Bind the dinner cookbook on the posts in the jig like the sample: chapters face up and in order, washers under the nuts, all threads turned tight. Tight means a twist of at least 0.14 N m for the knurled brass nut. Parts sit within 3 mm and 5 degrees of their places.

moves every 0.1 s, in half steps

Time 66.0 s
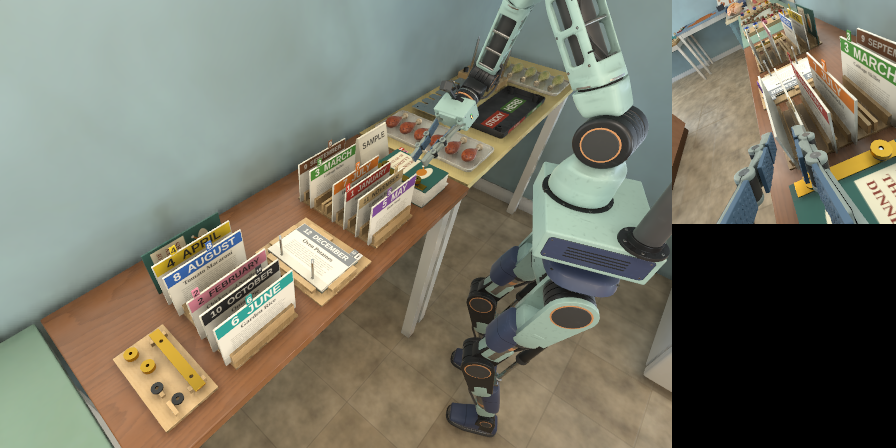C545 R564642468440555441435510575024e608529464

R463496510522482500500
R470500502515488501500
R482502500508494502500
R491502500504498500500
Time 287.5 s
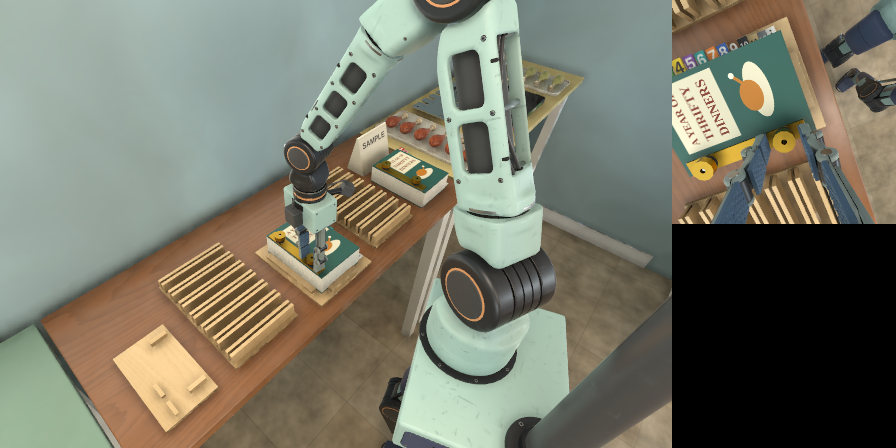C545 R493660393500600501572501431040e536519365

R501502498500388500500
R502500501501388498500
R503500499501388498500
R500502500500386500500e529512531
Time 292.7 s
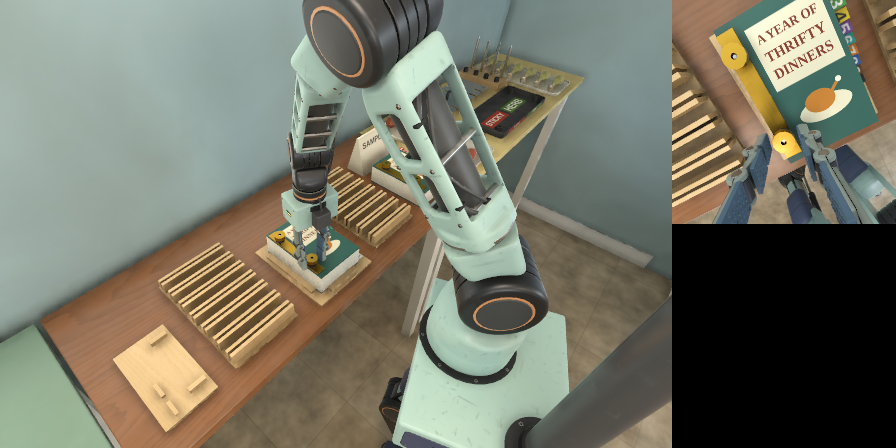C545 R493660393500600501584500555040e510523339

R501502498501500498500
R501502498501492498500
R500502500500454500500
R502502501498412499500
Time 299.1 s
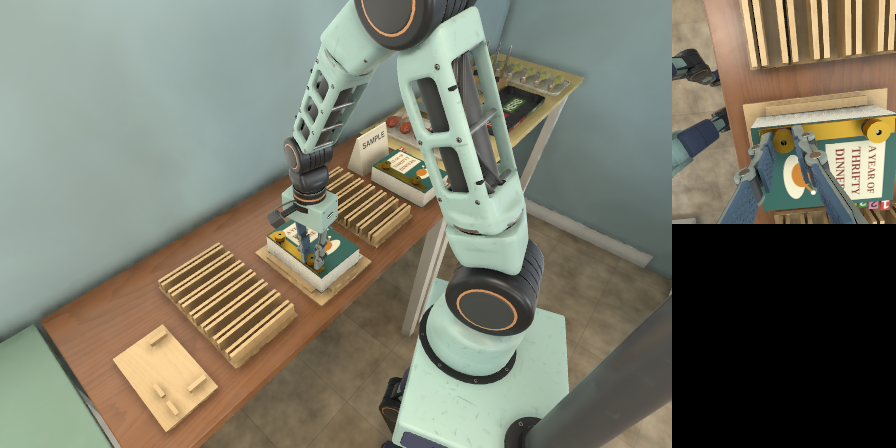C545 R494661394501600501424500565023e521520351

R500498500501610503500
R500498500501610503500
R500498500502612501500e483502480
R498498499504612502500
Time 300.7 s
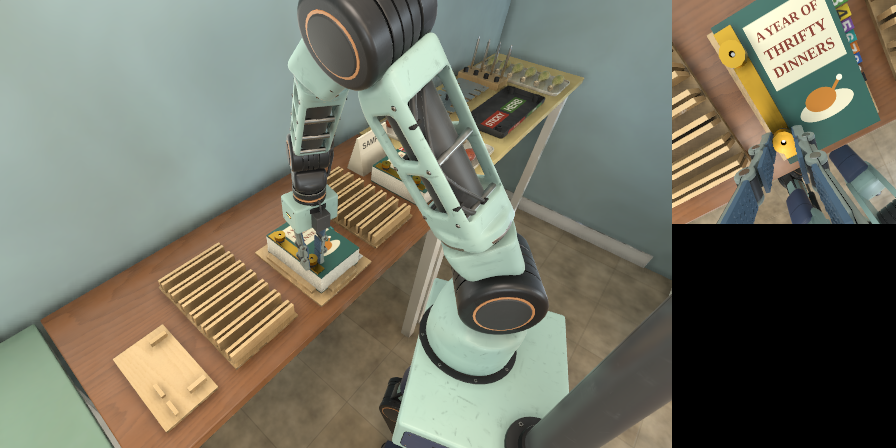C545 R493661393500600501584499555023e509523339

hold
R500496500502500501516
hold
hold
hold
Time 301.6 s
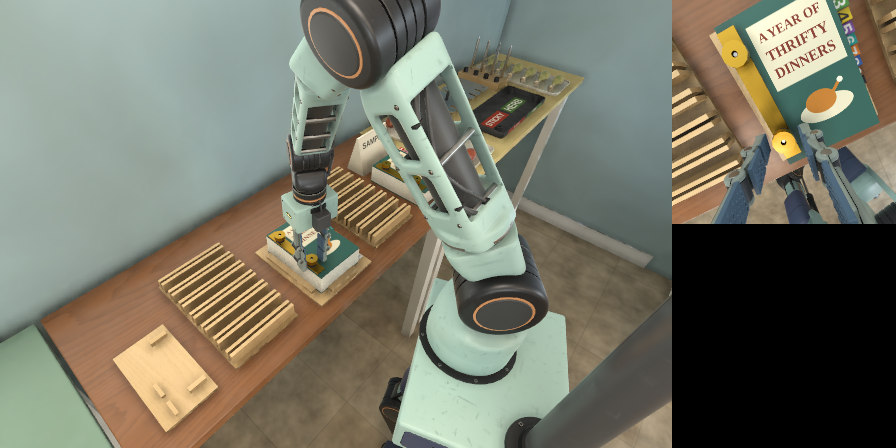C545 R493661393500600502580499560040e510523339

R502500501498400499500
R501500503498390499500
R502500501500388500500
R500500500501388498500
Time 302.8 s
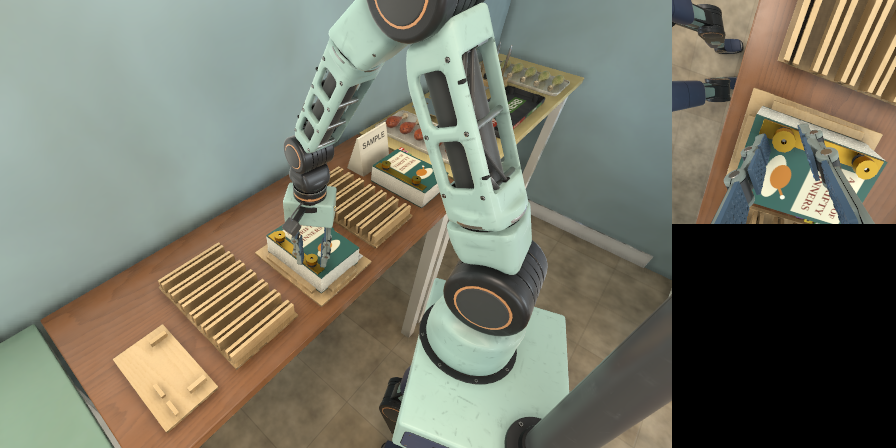C545 R493661394500600502400500503040e525519354

R498500499498388499500
R500498500500388500500
R500500500500388500500
R498500499501388498500
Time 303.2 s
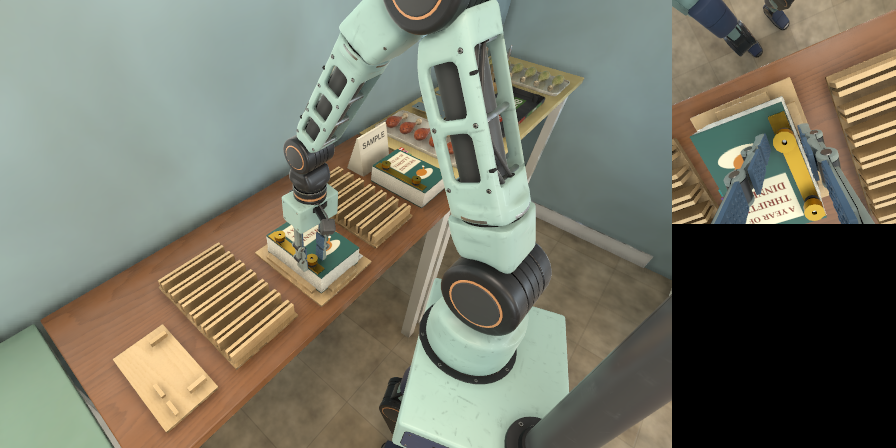C545 R493661394500600502431501428040e529519358

R498500499499388497500
R501500498498388499500
R500500500498388499500
R500500500500388500500e526504524
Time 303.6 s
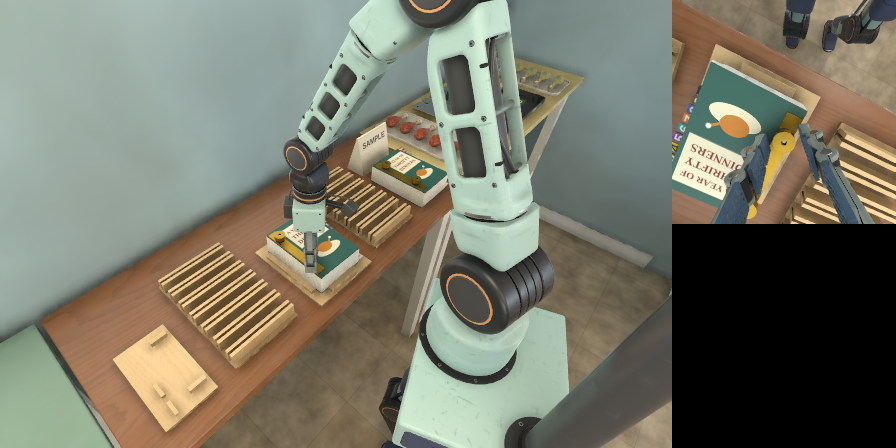C545 R493661394500600501508501400040e533519362

R501500498500390500500
R503500499500390500500
R501500498501388498500
R500502500501388498500
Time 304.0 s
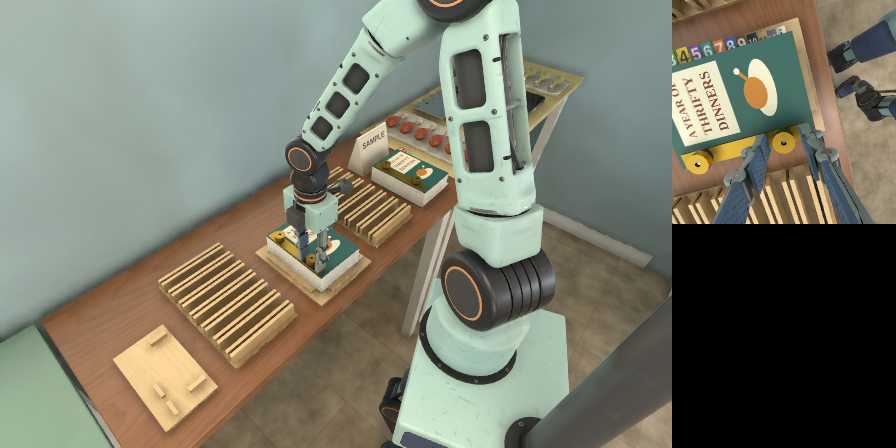C545 R494661393500600501579501438040e538520367

R500502500500386500500
R503500499498388499500
R503500499499388497500
R500500500500388500500
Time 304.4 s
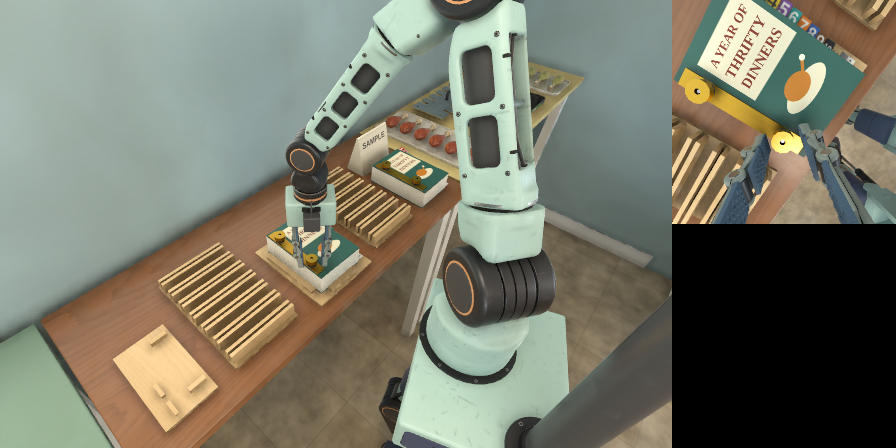C545 R494661393501600501598499518040e543522372

R500500500500412500500
R502500501500458500500
hold
hold
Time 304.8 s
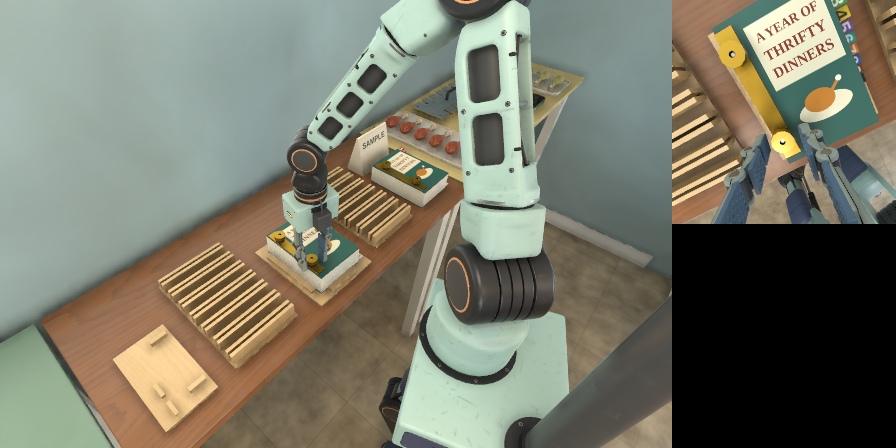C545 R494661393500600501583499555040e546523375

R500500500500502500460
hold
hold
hold
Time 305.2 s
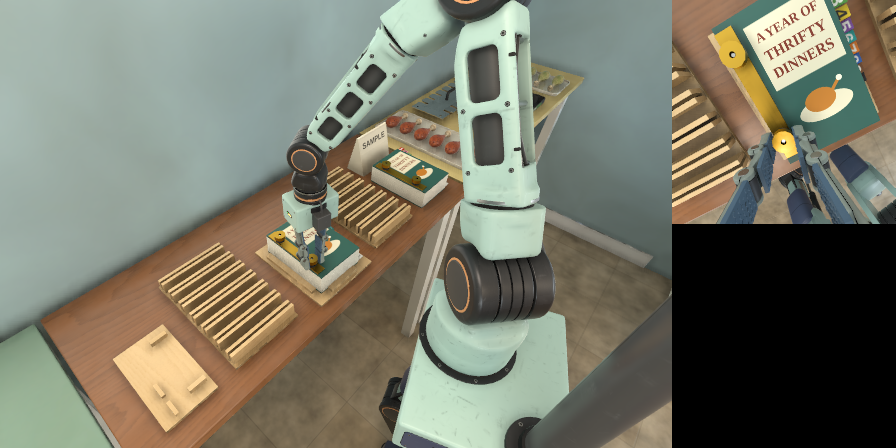C545 R494661393500600501584499554024e546523375

hold
hold
R500500500500524500500
R500500500500568500500
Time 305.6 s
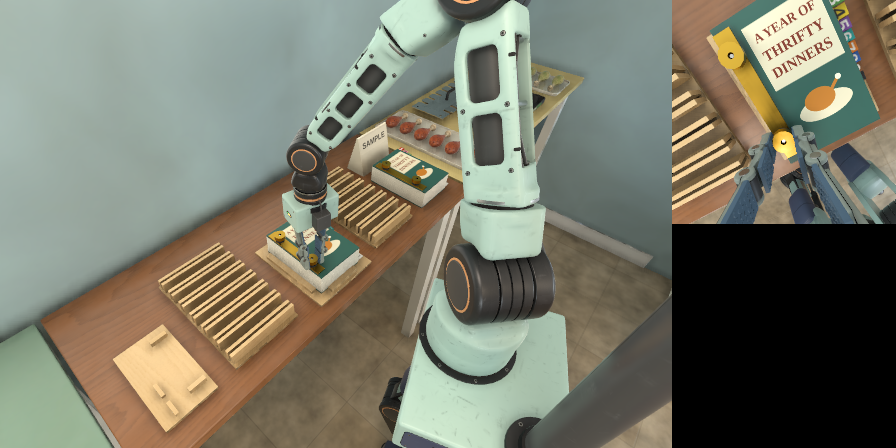C545 R494661393500600501587499549023e545523374

R500500500500600500500
R500500500500610500500
R500500500500612500500
R499500502501612503500
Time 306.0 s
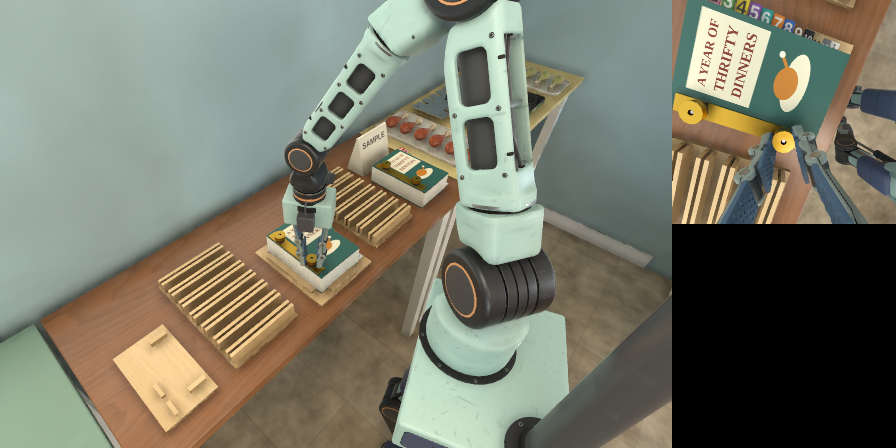C545 R494661393501600501596500473023e540521369

R499500502501612503500
R499500502502612501500
R499500502502612501500
R499498502501610503500
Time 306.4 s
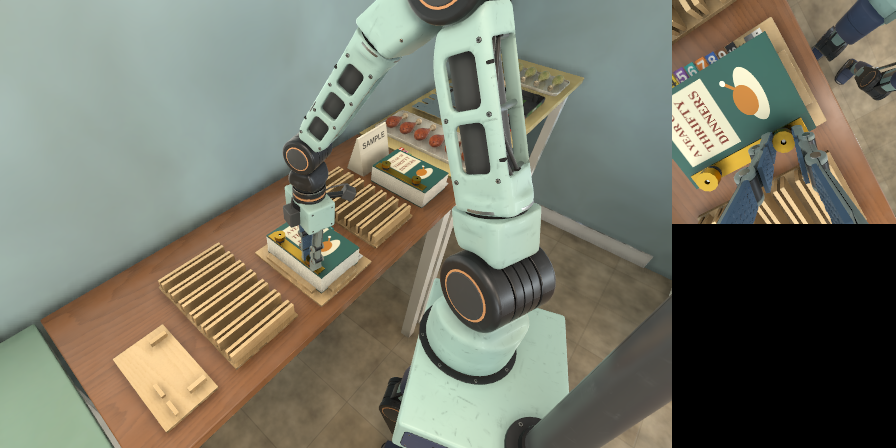C545 R493661393500600501544501410023e535520364

R500498500502610501500
R502500501502610501500
R502500501502610501500
R502500501502612501500
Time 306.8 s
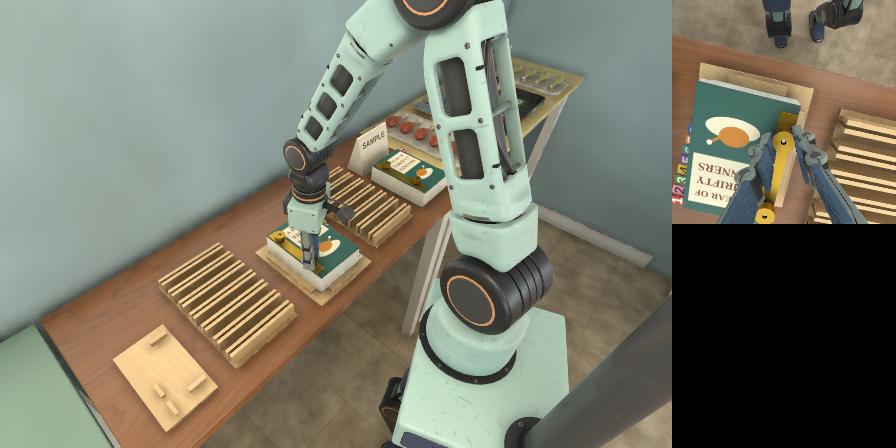C545 R493661394500600501464501407023e531519360

R502500501502612501500e486498484
R502500501502610501500
R502500501502612501500
R502500501502610501500
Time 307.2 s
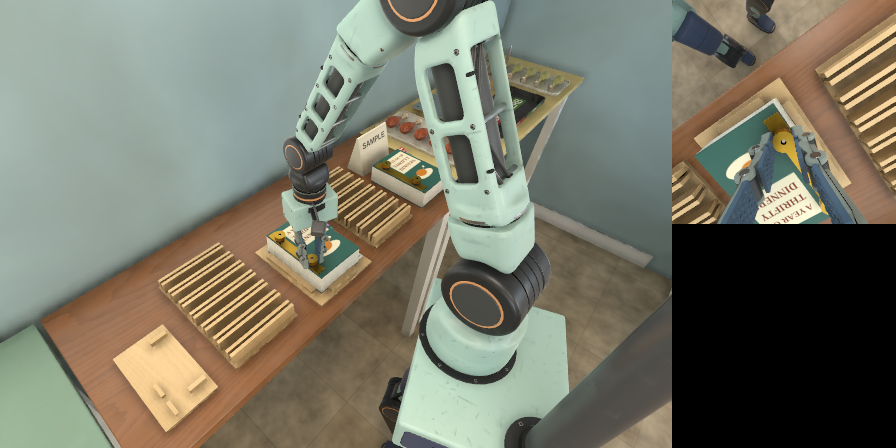C545 R493661394500600501407500464023e527519356

R503500499502612501500
R503500499502610501500
R503500499502610501500
R500500500502610501500
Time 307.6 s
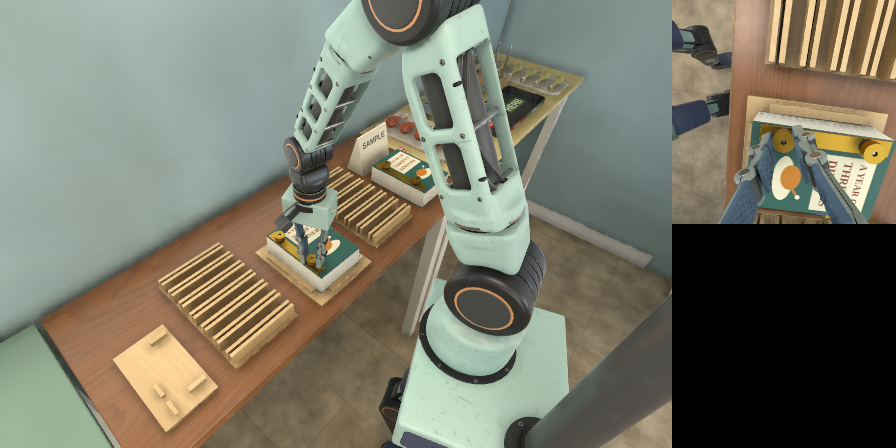C545 R493661394500600501410500544023e523519352

R500500500502612501500
R500500500502610501500
R500500500504612502500
R500502500504612502500
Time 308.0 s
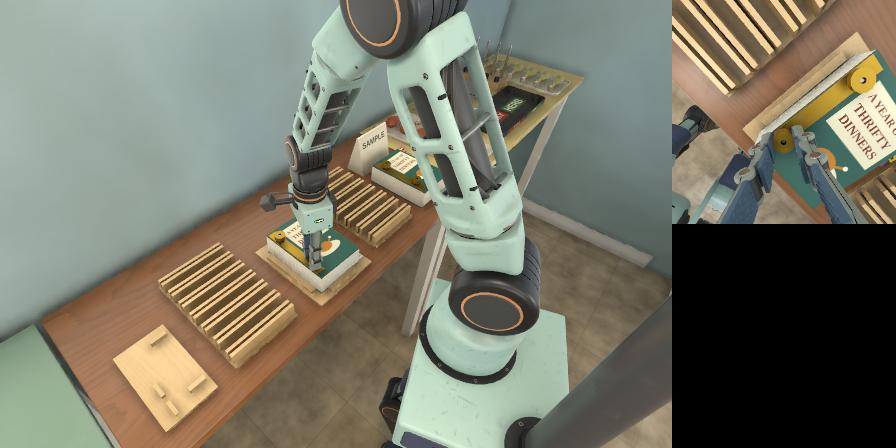C545 R494661393500600500473500596023e518520347

R498502499504610502500
R498502499502608501500e480506478
R498502499502612501500
R498502499502612501500
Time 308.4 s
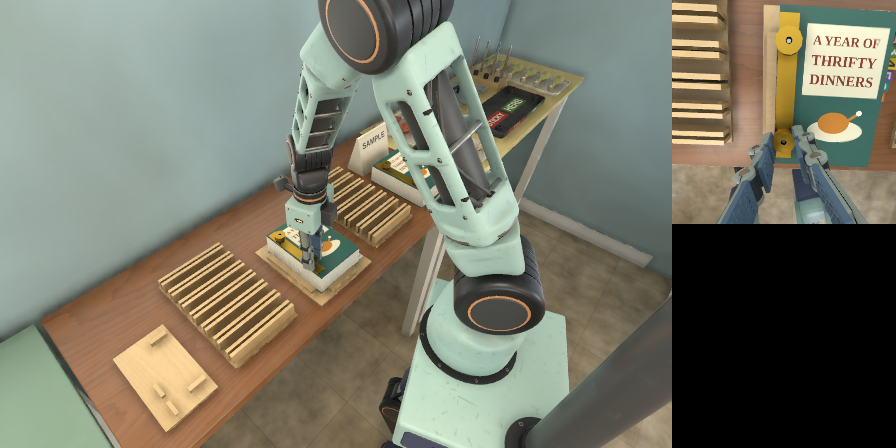C545 R493661393500600500552500585023e513522343

R498502499503586499500
R500502500503544499500
hold
hold
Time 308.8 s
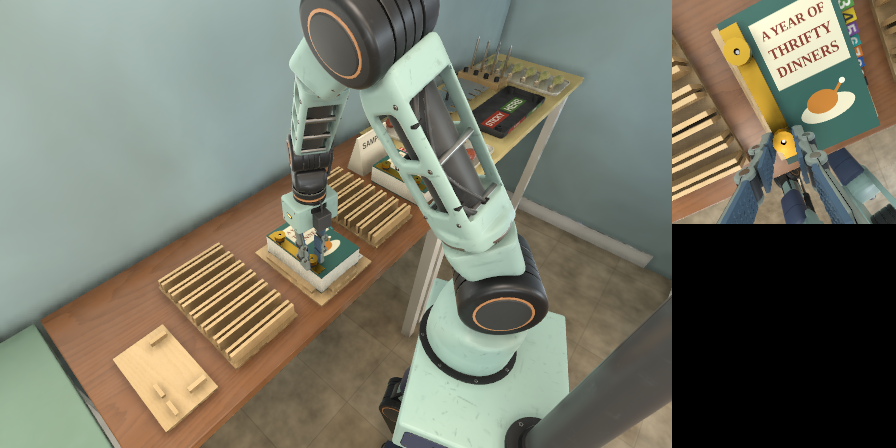C545 R493661393500600501581499559023e510523340

R500500500502510501500
R500500500502516501500
R500500500500512500500
R500500500500506500500
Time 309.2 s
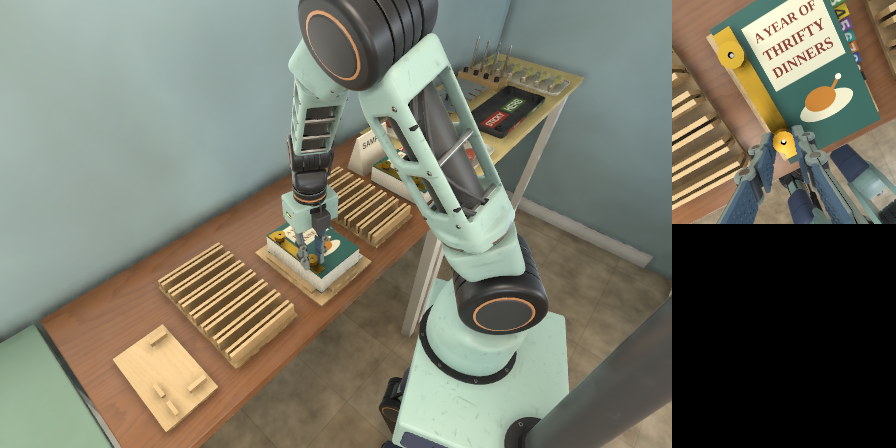C545 R493661393500600501585500553023e509524339

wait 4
R500502500
hold
hold
R500502500500518500500e484508487
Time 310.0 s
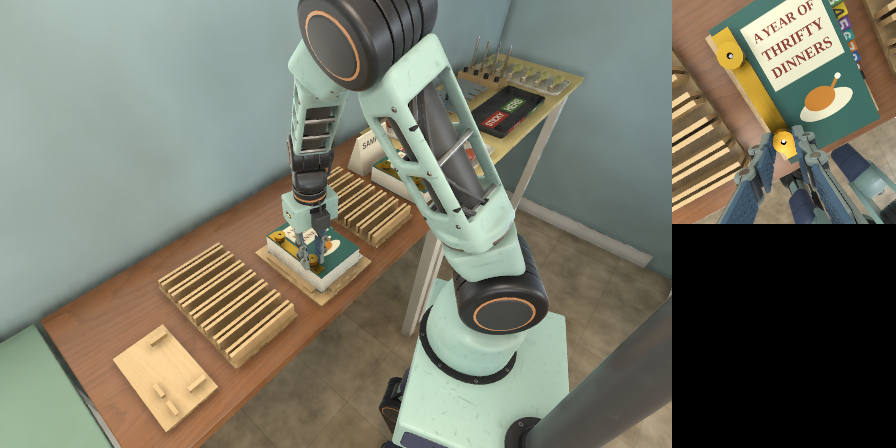C545 R493661393500600501586500551023e509524339

R500502500500532500500e471516474
R499502502503526499500
R500502500503514499500
hold
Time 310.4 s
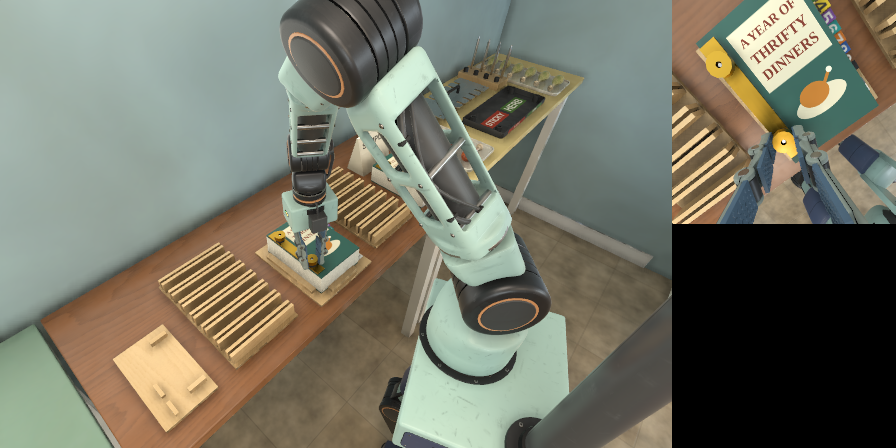C545 R493661393500600502592499540024e506525335

hold
R500502500500504500520
hold
hold
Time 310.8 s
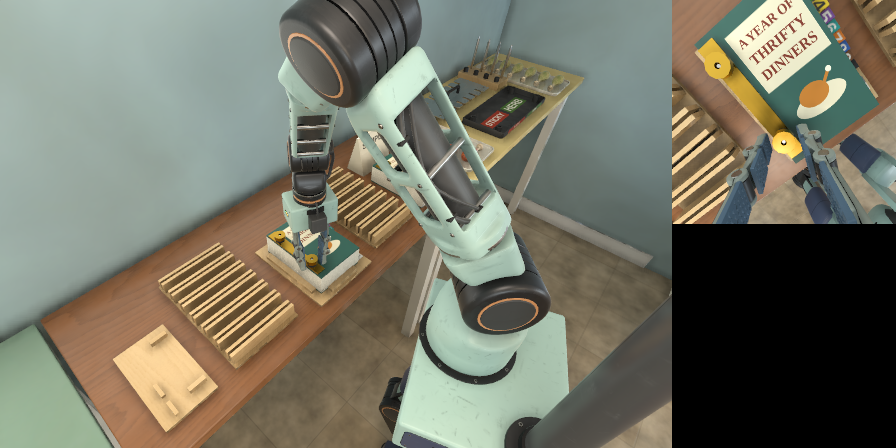C545 R493662393500600502592499539042e506526335

hold
hold
hold
R500496500
R502486501e499498488
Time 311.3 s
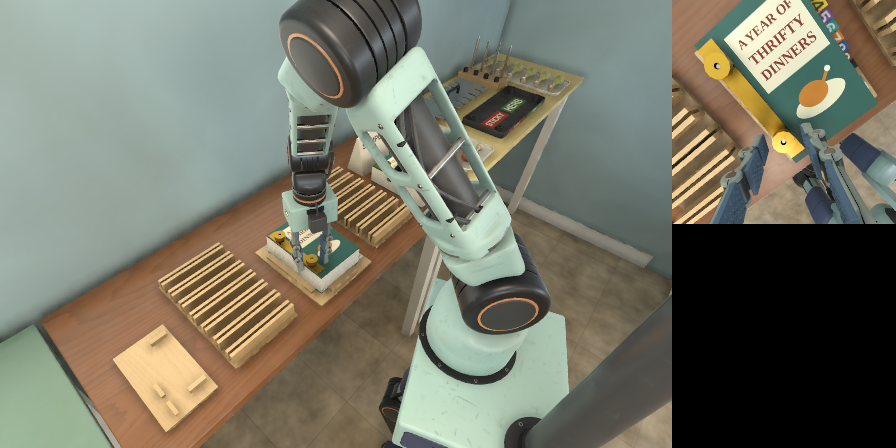C545 R493661393500600502592499538044e506525335

R503472504500498500500e501496480
R506460510500494500500e507494477
R516456522498488499500e508494484
R529458540498480499500e511494506
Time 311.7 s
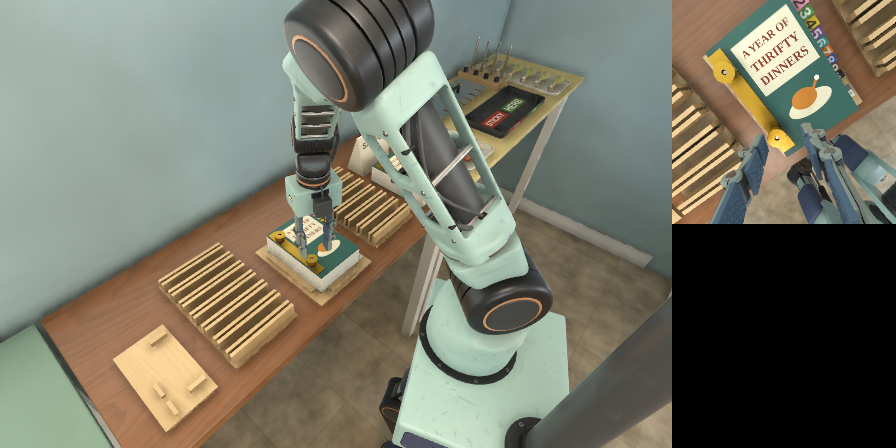C545 R496652396500600501590499544044e507524331

R540464554500472500500
R547470562500468500500
R551472567501464498500
R550472569501464498500
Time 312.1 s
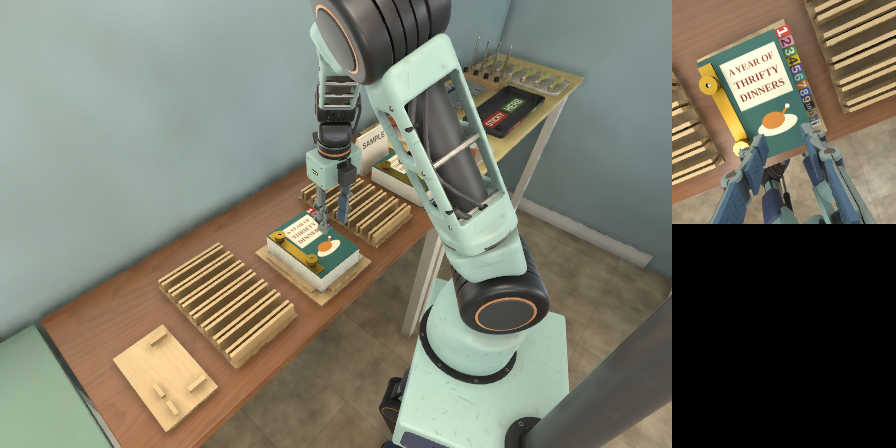C545 R506646410500600501576499565044e512522339

R548472568501466498500e526494550
R551472567501466498500
R551472567500464500500
R547474562500466500500
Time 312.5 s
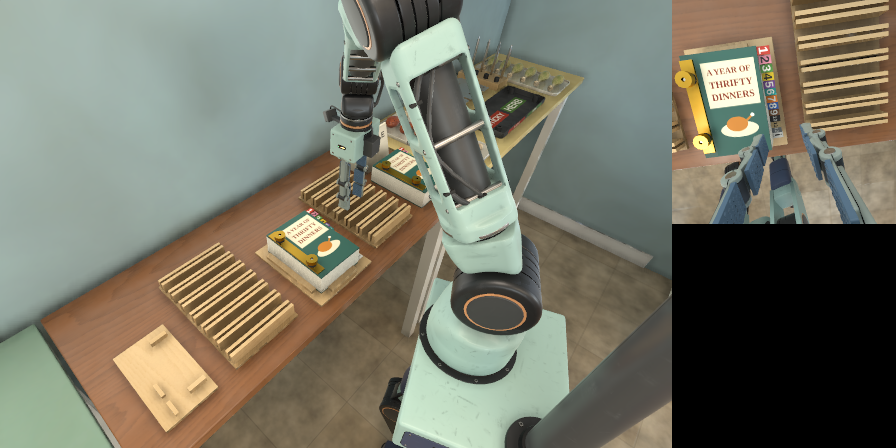C545 R517639424500600501556499583044e517521349

R537478551500474500500
R526486536501482498500
R515492519501490498500
hold
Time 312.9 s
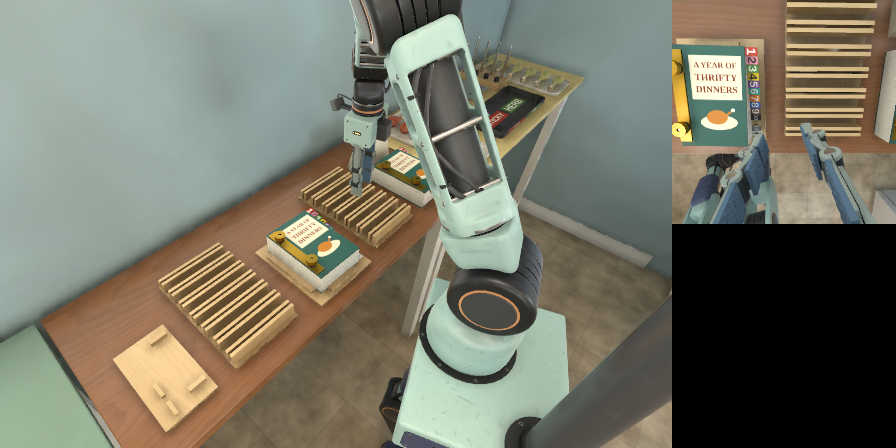C545 R522636431500600501546499589044e519522355

hold
R500500500500500500500
hold
hold
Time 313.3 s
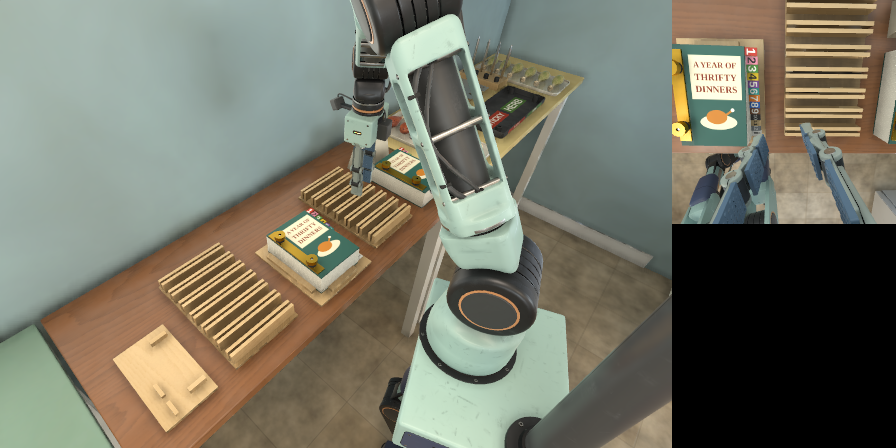C545 R522636431500600501546499589044e519522355

hold
hold
hold
hold
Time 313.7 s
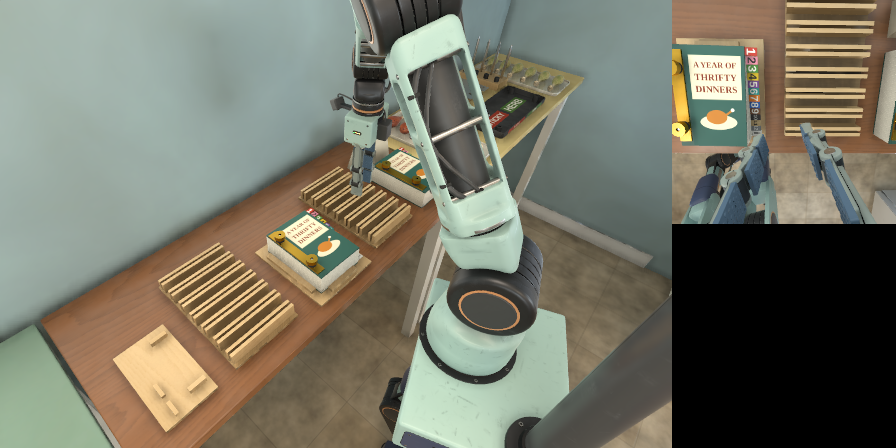C545 R522636431500600501546499589044e519522355

hold
hold
hold
hold
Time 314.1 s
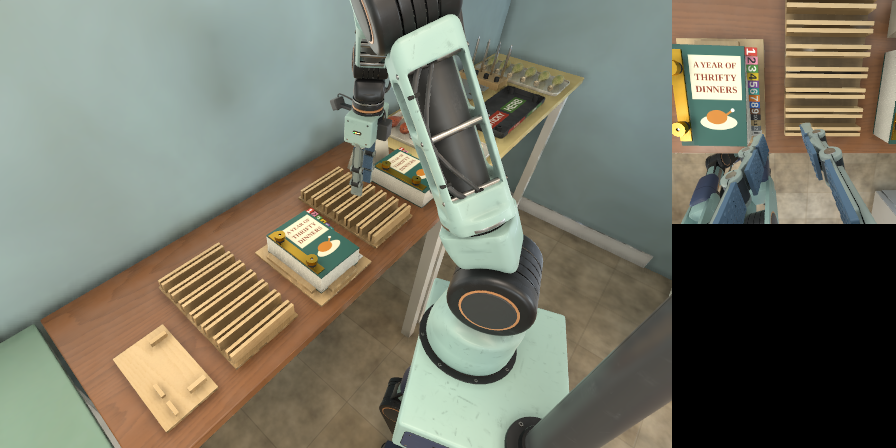C545 R522636431500600501546499589044e519522355

done
